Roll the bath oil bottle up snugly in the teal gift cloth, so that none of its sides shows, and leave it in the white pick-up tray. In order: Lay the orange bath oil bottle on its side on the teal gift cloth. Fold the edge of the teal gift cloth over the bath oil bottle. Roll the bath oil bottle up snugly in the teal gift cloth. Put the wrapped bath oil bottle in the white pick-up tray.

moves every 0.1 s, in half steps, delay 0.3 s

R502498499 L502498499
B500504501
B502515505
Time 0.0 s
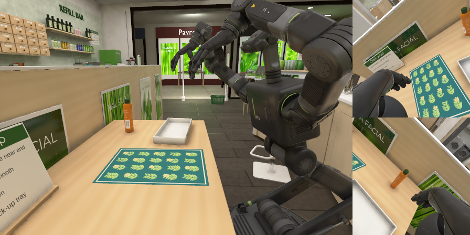C515 R507509517500600500400500490096t515488623i521606624m504606625r487607622l472604602e558503580 L524512414500600500599500510096t515512623i521394624m504394625r487393622l472396602e579498352

B503531510
B505545514
B505554516
B506559518
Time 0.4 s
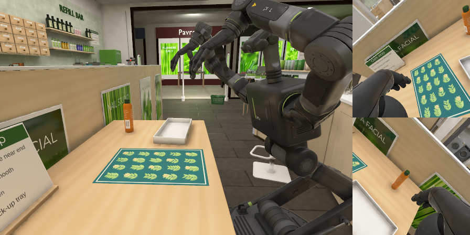C515 R506509514500600499401500489096t515488623i521606624m504606625r487607622l472604602e557503577 L525511411500600499599500511096t515512623i521394624m504394625r487393622l472396602e580498349

B505558518
R504498509 B505553517
B504543513
B503530509
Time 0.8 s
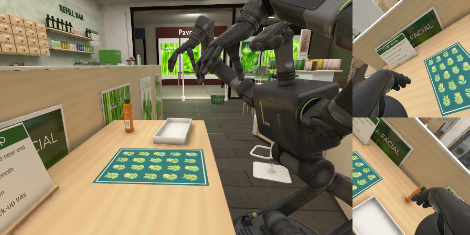C515 R504509482500600500401500484096t515488623i521606624m504606625r487607622l472604602e552503552 L528512380500600500599500516096t515512623i521394624m504394625r487393622l472396602e586498325

B501515505
hold
hold
hold
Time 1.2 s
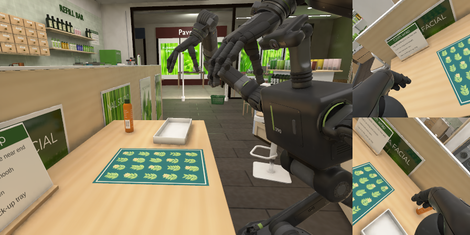C515 R504508460500600500402500481096t515488623i521606624m504606625r487607622l472604602e550503530 L531512360500600501598500519096t515512623i521394624m504394625r487393622l472396602e591498305

hold
hold
hold
hold
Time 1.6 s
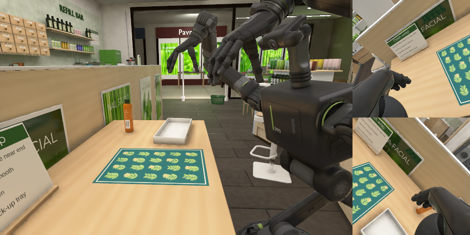C515 R504509463500600499402500481096t515488623i521606624m504606625r487607622l472604602e550503530 L531511362500600500598500519096t515512623i521394624m504394625r487393622l472396602e592498305

hold
R489508516492504501500t500504501i500497501m500496500r500496500l500497502 L506506484
R473522529486510504500t500509501i500491501m500491500r500491500l500493504 L509518461
R456536545477516503500t500506501i500494501m500499500r500495500l500496502 L514530437
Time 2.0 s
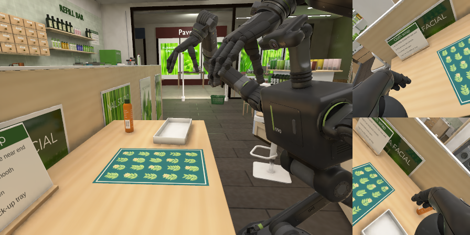C515 R504509461500600500402500481096t515488623i521606624m504606625r487607622l472604602e549503529 L531512361500600500598500520096t515512623i521394624m504394625r487393622l472396602e592498304

R446544552472518506500t500520503i500489502m500494500r500493500l500495502 L516534426
R441548560468520507500t500503500i500498500r500497500l500498501 L518538416
R440550563466520508500t500502500i500497500r500496500l500499501 L520540415
R440550563466522508500t500497499i500502499m500499500r500498500 L520540415e557558465
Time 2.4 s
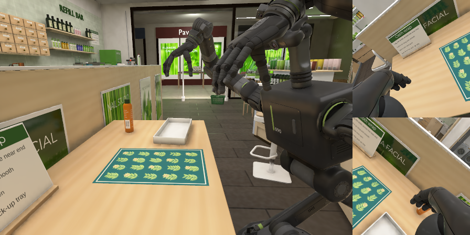C515 R499513466498600491401497487089t515495624i521598626m504600625r488600622l472599605e550509534 L533515354500600500598500520096t515512623i521394624m504394625r487393622l472396602e595503300

R439550561468522507500t500519500i500491501m500494500 L519540418
R441550560468520507500t500499499i500500499m500498500 L516534426
R439552561468520507500t500506500i500496500m500497500 L514530435
R441552560468522507500t500488499i500504499m500501500 L512522451
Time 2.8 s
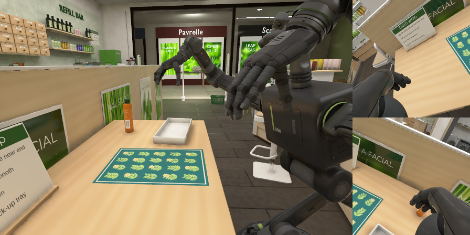C515 R485524479490594467400491504080t515501625i521595626m504597625r488595622l472596607e556523544 L536524335500600500598500520096t515512623i521394624m504394625r487393622l472396602e606515291

R441550560467522505500t500493499 L509516466
R441552560466522506500 L506508482
R441552560468520507500
R443552559468520507500t500499500i500501500
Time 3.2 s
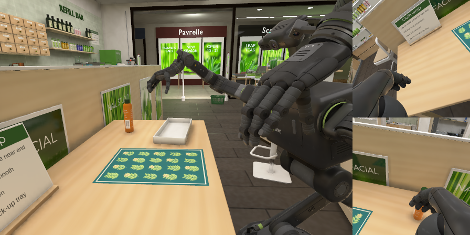C515 R474533489482586452402489518071t515506625i521591626m504594625r488595622l472596607e562533550 L539530324500600500598500519096t515512623i521394624m504394625r487393622l472396602e614525287

R440550558468522507500
R442550558468522507500
R441550556468522507500e496504502
R448546551472520506500
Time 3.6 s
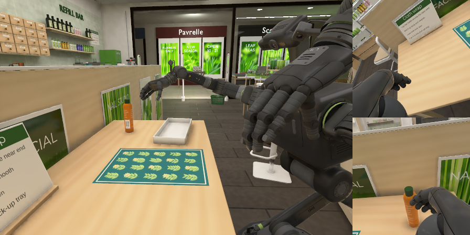C515 R459545502469570435407492536080t515499624i521594625m504594625r488595622l472596607e566538552 L539531322500600500598500520096t515512623i521394624m504394625r487393622l472396602e616526287

R455538543475516507500
R467530534480512504500
R478520525486510504500
R490508511
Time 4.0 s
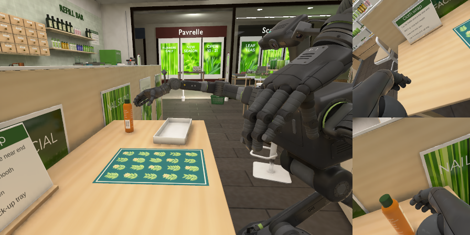C515 R447554512457554428413497550080t515499624i521594625m504594625r488595622l472596607e566540552 L539531322500600500598500520096t515512623i521394624m504394625r487393622l472396602e616526287

R497502503
hold
hold
hold
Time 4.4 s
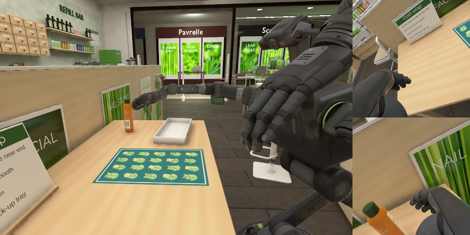C515 R443558517452547426416500554080t515499624i521594625m504594625r488595622l472596607e564541552 L539531322500600500598500520096t515512623i521394624m504394625r487393622l472396602e616526287

hold
L504498498
R503494497 L504496498
L504496498
R504494498
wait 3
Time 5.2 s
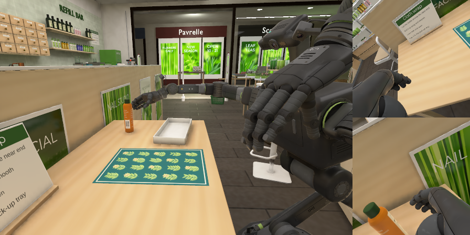C515 R443558516452547426416500555080t515499624i521594625m504594625r488595622l472596607e564541551 L539531322500600500598500520096t515512623i521394624m504394625r487393622l472396602e616526287

R495504489t500505500i500495500m500495500r500495500l500498501
R488510477l500494502
R478520464t500505500m500495500r500495500l500498501
R473524457t500504500m500499500r500496500l500496501
R471526452t501515500i500493500m500496500
R471526452t500503500i500499500m500499500
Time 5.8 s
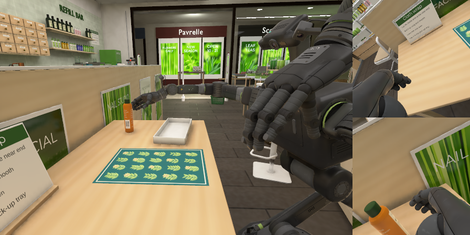C515 R442559514452547426416500554073t515502624i521591625m504591625r488591622l472593608e563541551 L539531322500600500598500520096t515512623i521394624m504394625r487393622l472396602e616526287

R473524457t500512500i500493500m500495500
R478520464t499494500i500502500m500501500
R484514472m500501500l500499501
R489510481t500492500i500503500m500502500l500501500
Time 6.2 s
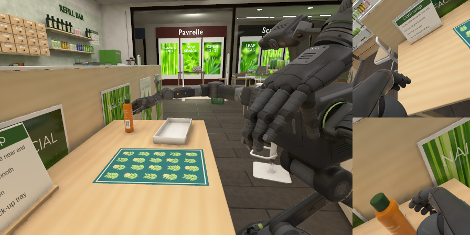C515 R435564505452547426416500554059t516513625i521586626m504587625r488588622l472589609e555541547 L539531322500600500598500520096t515512623i521394624m504394625r487393622l472396602e616526287

R496504491
hold
Rl500501500
hold
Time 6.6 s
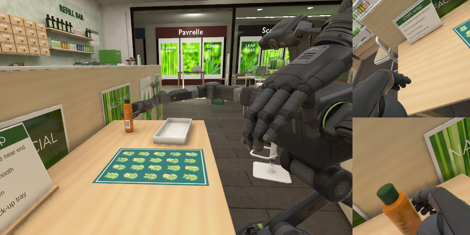C515 R431568499452547426416500554065t515508625i521587626m504588625r488588622l472590609e551541544 L539531322500600500598500520096t515512623i521394624m504394625r487393622l472396602e616526287

hold
hold
hold
hold
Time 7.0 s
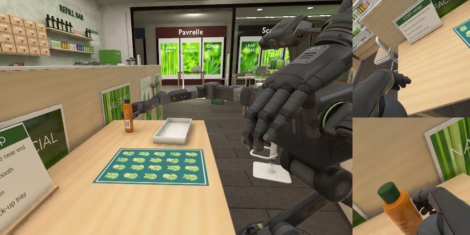C515 R431568499452547426416500554066t515506625i521587626m504588625r488588622l472590609e550541544 L539531322500600500598500520096t515512623i521394624m504394625r487393622l472396602e616526287

hold
Rt500505500i500495500m500494500r500495500l500495500
Rt500510500i500489500m500489500r500489500l500490500
Rt500511500i500489500m500488500r500488500l500489500
Rt500510500i500488500m500488500r500488500l500490500
Rt500510500i500489500m500495500r500490500l500490500
Rt500509500i500494500m500502500r500495500l500496500
Rt500502499i500498499m500498499r500499500l500495500
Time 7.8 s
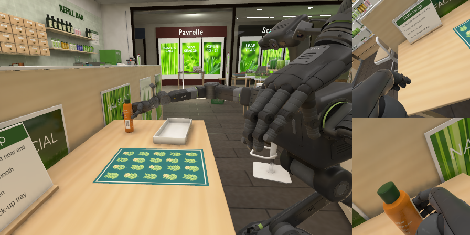C515 R431568499452547426416500555049t515514625i521578626m504578625r488578622l472580609e550541544 L539531322500600500598500520096t515512623i521394624m504394625r487393622l472396602e616526287

Rt500511498i500495499m500496499r500498499
Rt501519495i500490497m500492498r500497499
Rt501522495i499489498
Rt501523494i499488497m500492498l500498500
